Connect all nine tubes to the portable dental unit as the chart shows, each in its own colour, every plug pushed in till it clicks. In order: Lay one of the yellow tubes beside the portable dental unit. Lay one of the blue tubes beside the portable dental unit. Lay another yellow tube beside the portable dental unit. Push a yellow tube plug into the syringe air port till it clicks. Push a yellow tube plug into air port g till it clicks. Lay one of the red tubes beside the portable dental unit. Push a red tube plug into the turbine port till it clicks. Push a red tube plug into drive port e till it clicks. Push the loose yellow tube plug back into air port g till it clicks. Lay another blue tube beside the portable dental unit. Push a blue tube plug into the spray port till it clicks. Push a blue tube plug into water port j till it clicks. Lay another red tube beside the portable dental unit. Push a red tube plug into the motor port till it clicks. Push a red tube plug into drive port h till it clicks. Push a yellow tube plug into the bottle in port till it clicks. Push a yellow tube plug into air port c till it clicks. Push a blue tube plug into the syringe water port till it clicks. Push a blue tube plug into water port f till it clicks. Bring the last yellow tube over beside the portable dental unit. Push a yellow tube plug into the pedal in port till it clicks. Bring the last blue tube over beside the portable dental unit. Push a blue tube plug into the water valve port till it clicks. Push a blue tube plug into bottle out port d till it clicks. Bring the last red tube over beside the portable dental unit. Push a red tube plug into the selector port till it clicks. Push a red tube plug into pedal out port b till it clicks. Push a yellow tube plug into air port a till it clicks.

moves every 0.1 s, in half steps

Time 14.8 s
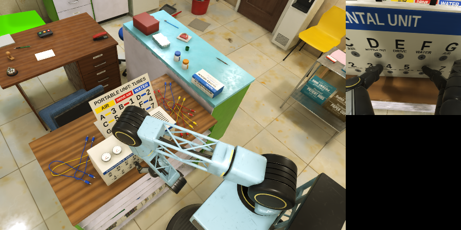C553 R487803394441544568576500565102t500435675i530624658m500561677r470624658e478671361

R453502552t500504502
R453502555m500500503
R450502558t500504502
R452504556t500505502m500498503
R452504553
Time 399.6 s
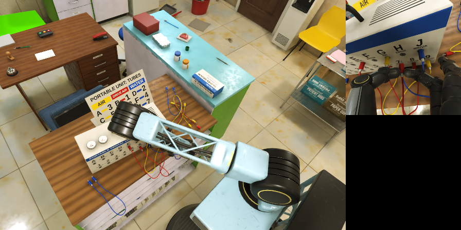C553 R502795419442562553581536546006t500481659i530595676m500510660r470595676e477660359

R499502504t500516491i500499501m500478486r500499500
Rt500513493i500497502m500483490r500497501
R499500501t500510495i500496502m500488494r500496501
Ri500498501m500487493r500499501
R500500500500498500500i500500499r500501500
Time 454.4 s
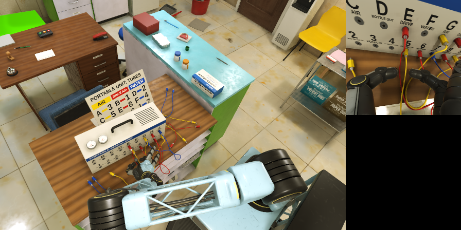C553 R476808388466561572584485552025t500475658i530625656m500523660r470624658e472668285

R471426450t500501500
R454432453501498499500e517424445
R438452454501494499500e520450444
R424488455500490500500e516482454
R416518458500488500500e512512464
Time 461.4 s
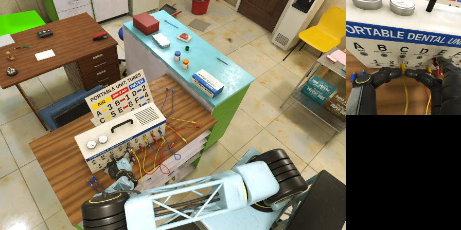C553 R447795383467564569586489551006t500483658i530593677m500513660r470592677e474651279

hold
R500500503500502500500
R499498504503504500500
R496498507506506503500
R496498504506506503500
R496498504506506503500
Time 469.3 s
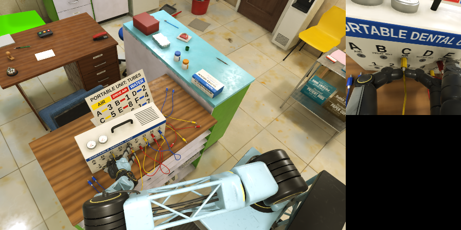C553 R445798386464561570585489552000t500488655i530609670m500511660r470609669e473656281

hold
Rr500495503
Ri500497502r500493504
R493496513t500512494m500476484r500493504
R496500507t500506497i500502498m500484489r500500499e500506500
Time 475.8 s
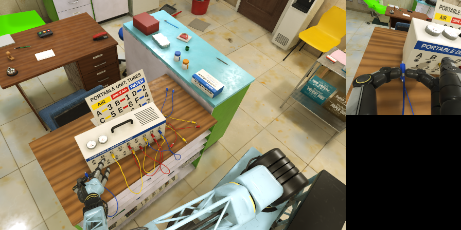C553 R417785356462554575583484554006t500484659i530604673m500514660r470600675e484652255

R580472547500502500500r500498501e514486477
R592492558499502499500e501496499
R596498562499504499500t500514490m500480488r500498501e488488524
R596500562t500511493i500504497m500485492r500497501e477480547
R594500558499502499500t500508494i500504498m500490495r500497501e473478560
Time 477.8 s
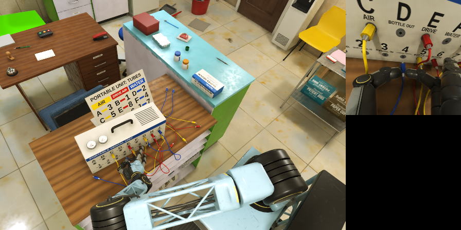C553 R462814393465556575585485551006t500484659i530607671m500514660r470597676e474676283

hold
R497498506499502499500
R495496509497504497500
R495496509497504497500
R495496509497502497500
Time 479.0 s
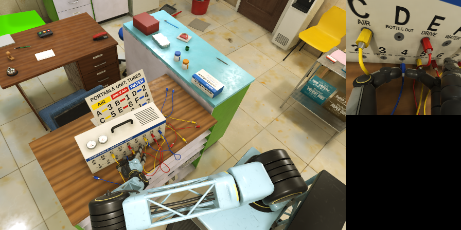C553 R461813394470559575587484547006t500484659i530607671m500514660r470598675e472673286

R496498504
R496498504
hold
hold
R496500504
R493500507
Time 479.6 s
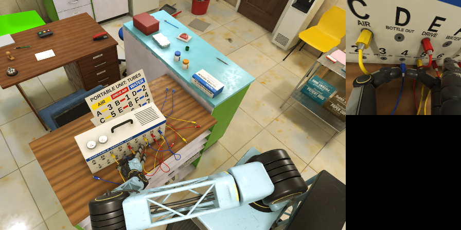C553 R461814395470559575587484547006t500484659i530607671m500514660r470599675e472673286

R492500509
R492498509501496501500
R493498510
R492498511m500475484r500495502
R490498513
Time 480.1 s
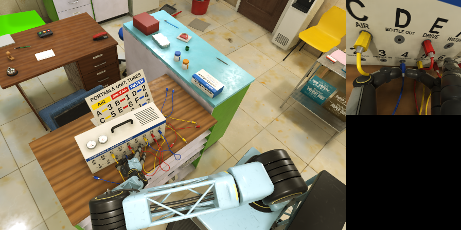C553 R460814396470559575587485547006t500484659i530607671m500514660r470602673e472673287

R490498513500498500500
Rr500495502
hold
hold
hold
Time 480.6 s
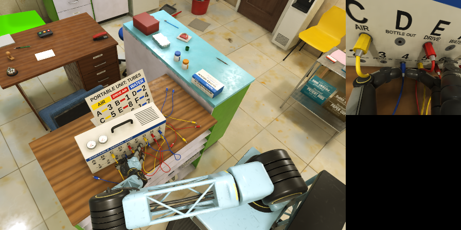C553 R459814397470559575587484547006t500484659i530607671m500514660r470595676e472673288

R497500503
R499500501r500501500
Rt500512492i500505496m500482489r500508497
Rt500503496i500510493m500493496r500520489
R499498501t500497499i500516487m500502500r500517490e503506491
Rt500496499i500516487m500504500r500518488e503506491
Rr500521485
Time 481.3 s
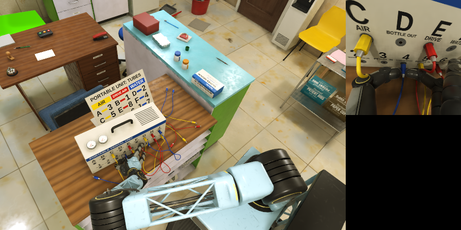C553 R458814397469559575586485548009t500482658i530618663m500515660r470607670e472674287

Rt500497500i500508493m500503500r500525480
Rm500501500r500525478
R508498497r500525477
R514498491500500497500i500501499r500524476
R521498487499498496500r500524476
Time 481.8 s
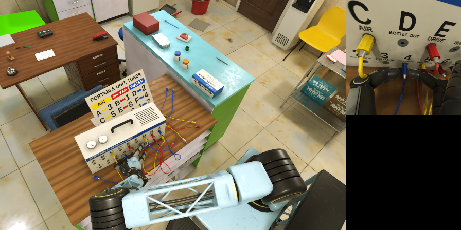C553 R457814397466559573585486551015t500480657i530625657m500518660r470617663e472673289

R524500484500498494500t500501500m500499500r500524475
R527502484500502494500i500501499r500524474
R524508490m500498500r500525472
R521514495m500499500r500518483
R520510497501510496500r500509492
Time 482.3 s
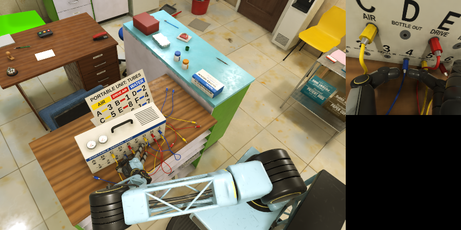C553 R459816395462560570581486557014t500481657i530623658m500518661r470620661e472674291

Rt500503499i500500499m500493497r500503497
Rt500509496i500497502m500486492r500493507
R500500500t500514493i500494505m500479487r500493506
Rt500513493i500494505m500481489r500493506
Rt500509496i500492506m500488494r500492506
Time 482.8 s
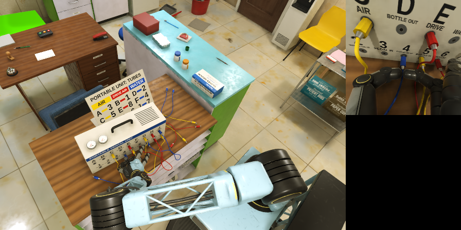C553 R461817394466561572583484553000t500485656i530614666m500509656r470621660e472674289

R497500506t500506497i500491506m500492497r500492506
R493500513t500507497i500494504r500492506
R490498516t500511494i500499500m500485492r500492505
R489496517t500514493i500499500m500481489r500492505
R490496516t500512494i500498501m500483490r500492505
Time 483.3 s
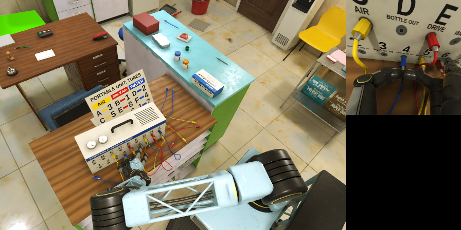C553 R461817395466561572583484553000t500488655i530607671m500508656r470608669e472674290

R489498517t500510496i500495503m500486493r500492505
R488498519t500507497i500496502m500489495r500493504
R486498520t500505499i500500499m500493498r500497501
Rt500503500i500503498m500496500r500503498
R488498519t500502500i500506496m500497500r500507496
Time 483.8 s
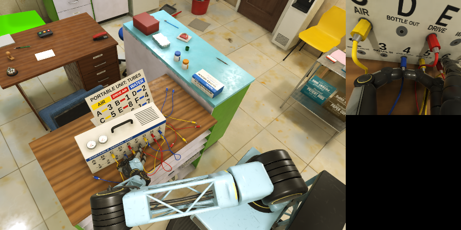C553 R461817395466561572583484553000t500488655i530604672m500509656r470602672e472675290

Ri500506496m500496500r500507496
hold
Rt500503500i500503498m500494500r500503498
hold
Rt500504499m500493498
R490500519t500505499i500499501m500492498r500501500
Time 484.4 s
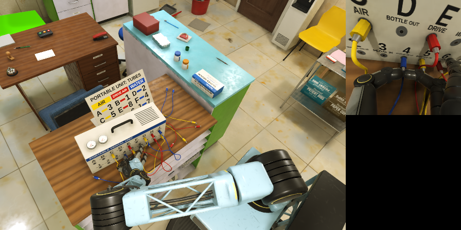C553 R460817395466561572583484553000t500488655i530610668m500509656r470609669e472675291

Rm500491498r500499500
R490500519
R492500514t500506497i500498501m500490496r500497501e500504503
Rt500507497i500497502m500489496r500498501e500504503
Ri500497502m500489495r500498502
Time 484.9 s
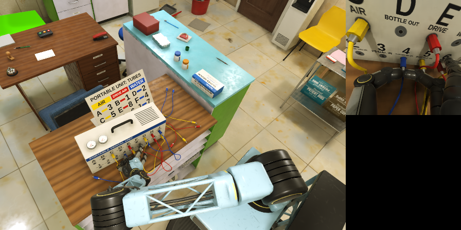C553 R460817396466561572584484553000t500488656i530607670m500509656r470607669e472676290

Rt500508497i500497502m500488495r500497502
Rr500497502
Rt500508496i500497501m500487494r500497502
Rt500509496i500497501m500486494r500497502
Ri500497501m500485493r500497502
Rt500510495i500498501r500496502
R493500510t500509496i500500501m500486493r500498501
R496500507t500502498i500508496m500495497r500507496
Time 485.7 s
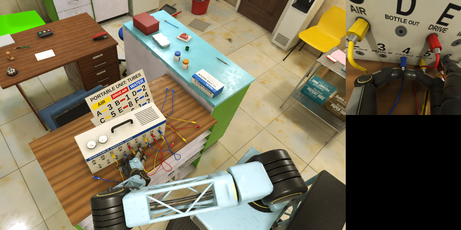C553 R460817396466560572583484553000t500488656i530602673m500509657r470602672e472676290

R501500499t500492501i500518488m500508502r500518488
R510498487t500488502i500521485m500514503r500518487
R516494471t500487503i500515489m500515504r500516488
R522484454t500491502i500507494r500512490e506482462
R522468443t500496501i500502498r500509492e510472446
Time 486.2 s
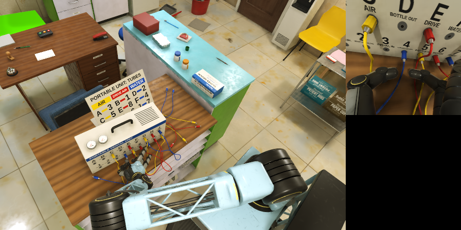C553 R464815388466561572583484553024t500475658i530623659m500523660r470626656e473673286

R512448442t500499500i500502498m500501500r500504496e510450446
R499432446i500505495m500499500r500499501e512432447
R488416455r500498502
R474410461i500504496e519412449
R455420463r500499501
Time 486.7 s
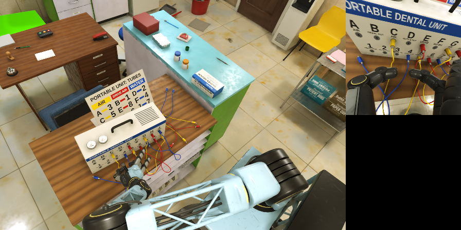C553 R461794375466561572583484553025t500475658i530623659m500523660r470626656e476653272

R436442460
R417480462501500501500
R403510465e520530447
R397520465500498500500e523550442
R402524466e520556450
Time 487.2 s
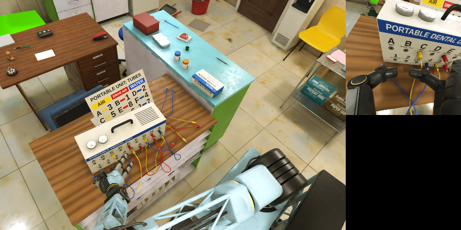C553 R436792365465561571583484554024t500475658i530623659m500523660r470625657e482652258

R415534473500498500500e512562470
R435550484
R460566498
R480568509
R492560511e495556520
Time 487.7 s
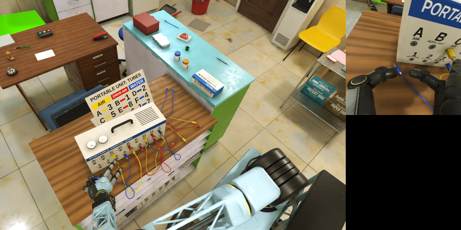C553 R424808363465561571583484554024t500475658i530623659m500523660r470625657e482669258

R496544507
R499524504500498500500i500503497
R500512503i500502498
hold
hold
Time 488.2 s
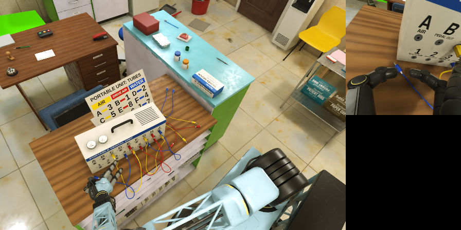C553 R423812364466560572582482554024t500475658i530626656m500523660r470625657e482675260

Ri500500499
hold
Ri500500499
Ri500501498e492492514
Re485482527
R499504501i500502497e484480531
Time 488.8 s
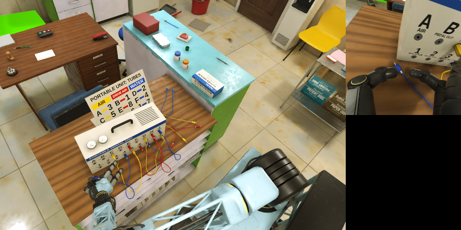C553 R423812364466560572582482554024t500475658i530624657m500523660r470625657e480673263

Rt500499500i500503495m500501500e484478534
R494512506500498506500t500495500i500505494m500505500
R488528516504498507500i500506492
R488538519507498507500i500507492
R489538517506498508500i500506492
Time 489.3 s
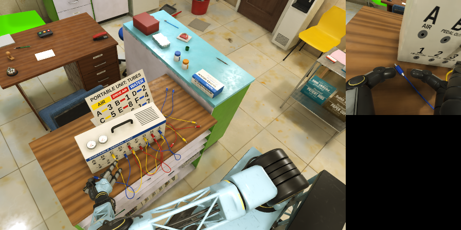C553 R421817366464556575583482553033t500471658i530628654m500527660r470625657e478677269

R493536513504498507500i500503496
R499530504501498504500i500501500
R500518500i500499501r500499501
Rt500503501i500497502m500497500
Rt500505501m500495500
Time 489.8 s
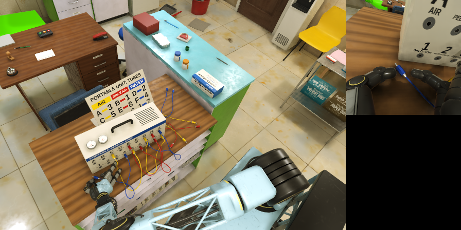C553 R420822368461554575583485554032t500472657i530626655m500527660r470626656e479684271

R503512500t500504501m500495500
R504512501t500504501m500495500
Rm500495500
Rt500503500m500495500
Rt500504500m500495500
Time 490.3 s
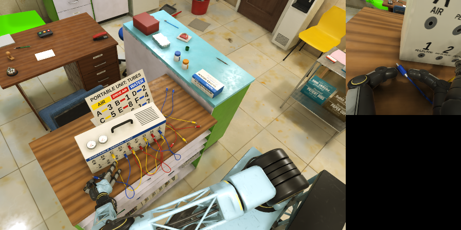C553 R420822367461554575583485554021t500475658i530624657m500519660r470626656e479684270

Rt500505500m500495500
Rm500495500
Rt500506499m500495500
Rt500506499m500501500
Rt500502499m500497499
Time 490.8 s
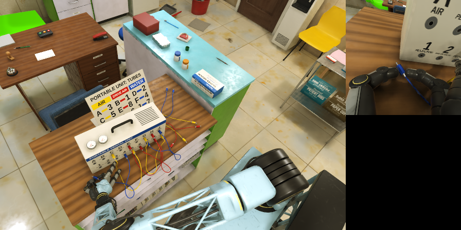C553 R419822367461554575583485554012t500478659i530624657m500514660r470626656e479684270

Rt500504498i500499501m500494497r500497503
Ri500498502r500496504
Rt500504498r500495504
Rt500505498i500497503m500495498r500495504
Ri500496504r500496504
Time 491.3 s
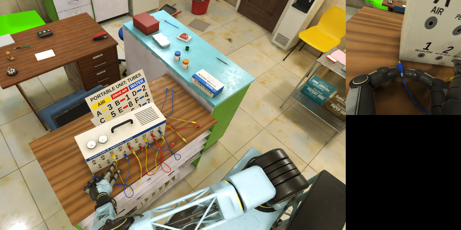C553 R420822367462554575583485554008t500479658i530622659m500510659r470622660e479684271

Rt500506498i500495504m500494497
Rt500507498i500493506m500493497r500497502
Rt500507497i500493505m500492496r500496503
R508506497t500508497i500494505m500491495r500495504
R517492486m500490495r500492506
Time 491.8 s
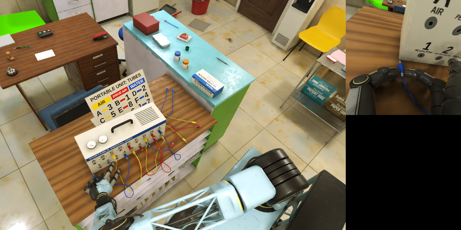C553 R420822367462554575583484554007t500480658i530613666m500510659r470620661e479684270

R521472476t500509496i500496502m500489494e508474466
R518448473i500499500m500488494r500494504e508456460
R512428479t500510495i500499500m500487493r500495504e508438460
R508408489i500497502m500486492r500494504e505416469
R507396493e505404474
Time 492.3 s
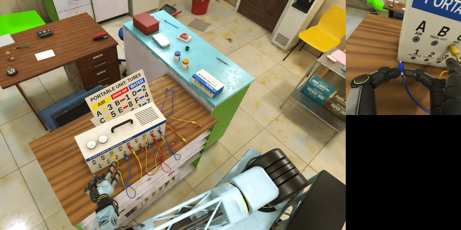C553 R424807361461554575582484554007t500481658i530610668m500511660r470610668e481669261

R507392493t500511494i500496503m500484491r500498501
R514396497503502497500t500511494i500497502m500483490r500498501e512406479
R528408511505502491500t500512494i500497502r500497501e514420483
R551432527510504484500t500512493m500482489r500496502e511444488
R573466545515504478500e504480496
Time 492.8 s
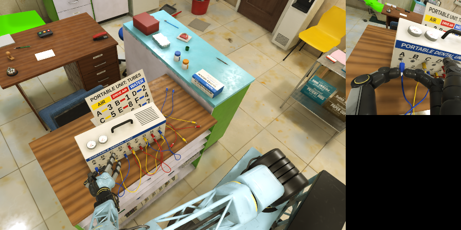C553 R431781363465554577582477553006t500481659i530605672m500510660r470604671e484647256

R586492558518506473500t500513492i500498501m500481488r500497502e495508509
R590502562518506470500e492518511
R590504562516506471500t500514491i500498501m500479486r500497502
R592504560516506471500t500515491i500497501r500497501
R592502560516506471500i500496502r500497501e485524527
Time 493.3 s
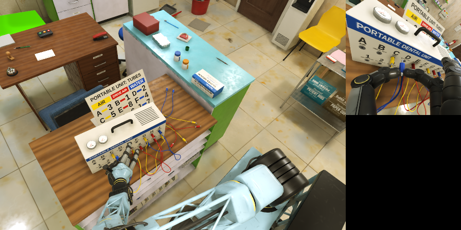C553 R456781379482548586573448544006t500481659i530602673m500510660r470601674e482651259

R589502561515506470500t500516490i500495502m500478485r500496502e486530526
R589506561515506470500i500496502m500477485e485538530
R589508561515506470500i500497502m500476484r500497501e484540534
R576526557512506473500t500517489i500497501r500498501
R542558546508504483500t500515490i500497501m500478486r500498501
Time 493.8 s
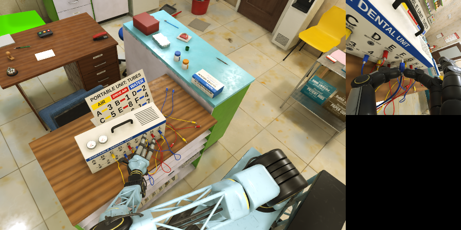C553 R480784396498539592557425533006t500481659i530597676m500510660r470596676e478662267

R512574537504504493500r500498501e488578544
R491554533503502497500t500512492i500497501m500483490r500496502
R485528527t500511493i500498501m500485491r500497501
R489512517t500513492i500499500m500483489r500499500
R495504509
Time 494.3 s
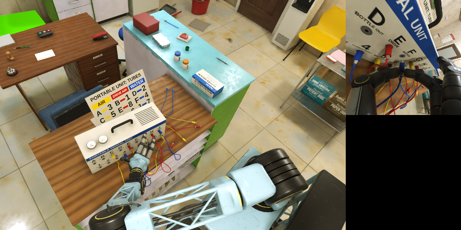C553 R479796404501536593555422530006t500481659i530593677m500510660r470592677e475674276

R499500501t500509494i500499501m500488493r500499500
Ri500501500r500501500
hold
Rm500489494
R499500501497500500500
